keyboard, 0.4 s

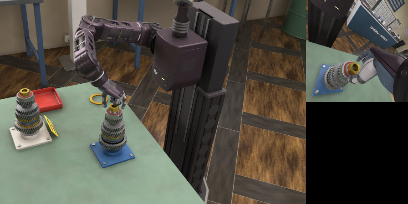R -69 758 1029, 0 100 0, 100 0 0, 34, tips 12 9 105, 12 73 105, 5 37 55, -9 34 49, -19 34 44. Base. Camera 992, 6 58 81, 100 -10 0

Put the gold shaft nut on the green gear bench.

> f1 e4 z15 thumb 0 2 0 index 0 -2 1 middle 0 0 4 ring 0 -1 6 little 0 0 5
